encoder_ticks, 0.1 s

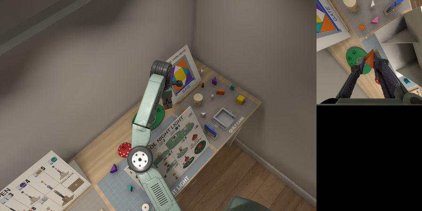R joints 16 111 82 56 75 109 55, 646 -443 237, -2 2 -100, -75 66 3, 24. Torso joints 611. Base. Camera 288 -38 1119, 37 -36 -86, -81 -58 -11
2230,3316,2986,2691,2898,3290,2670,24,611,0,0,2048

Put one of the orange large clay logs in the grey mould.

2322,3311,3000,2645,2904,3283,2656,15,611,0,0,2048
